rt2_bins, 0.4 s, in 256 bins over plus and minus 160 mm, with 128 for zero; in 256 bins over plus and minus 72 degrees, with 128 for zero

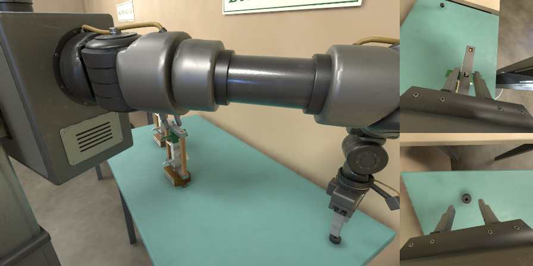R 377 -610 64, 0 0 -100, -97 24 0, 55. L 381 -79 220, -28 -58 -77, -90 43 0, 34. Base. Camera -171 -559 531, 75 50 -43, 55 -84 -2

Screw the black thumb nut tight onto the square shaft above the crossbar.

0 128 128 112 128 128 144 128 139 150 150 128 128 128 176 128 128 128
